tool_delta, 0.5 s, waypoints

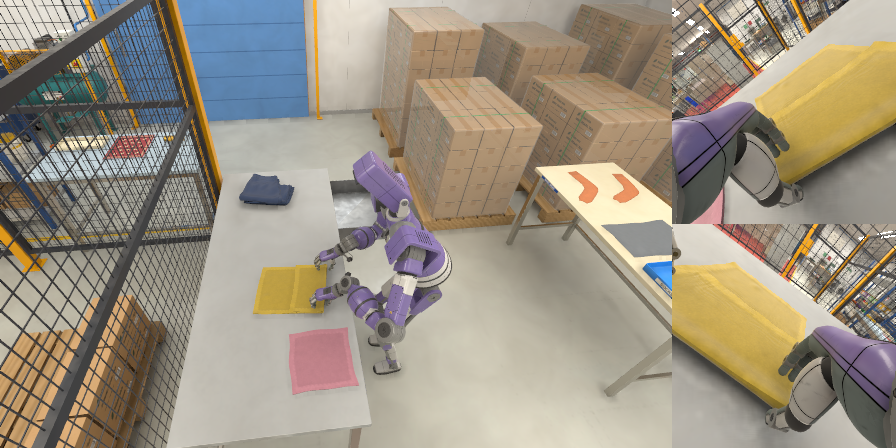R -53 1432 1213, -16 99 0, -99 -16 -4, 46, tips 15 16 124, 21 77 126, 4 77 125, -12 78 121. L -62 1433 994, -16 99 1, 99 16 -3, 46, tips 15 -16 125, 21 -77 125, 4 -77 125, -13 -78 121. Base. Camera 2262, 0 68 74, 100 -1 0

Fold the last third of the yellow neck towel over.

R500498512500500500501t500500500i500500500m500500500r500500500 L500502513500500500501t500500500i500500500m500500500r500500500
